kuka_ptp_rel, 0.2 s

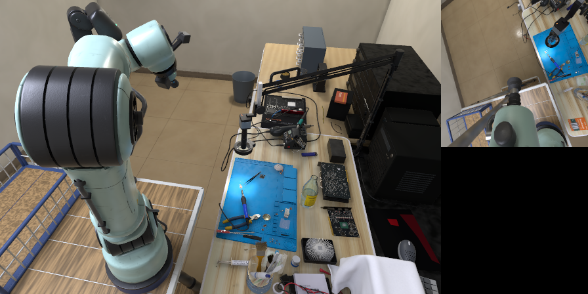R joints -125 -26 -17 136 -29 38 -134, 277 304 569, -1 59 -81, 98 -15 -12, 40. Camera 547 -392 971, -15 74 -66, 98 19 -1

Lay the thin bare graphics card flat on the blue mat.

PTP_REL {A1 4.26, A2 3.57, A3 -0.81, A4 0.32, A5 -3.38, A6 -4.53, A7 3.16}
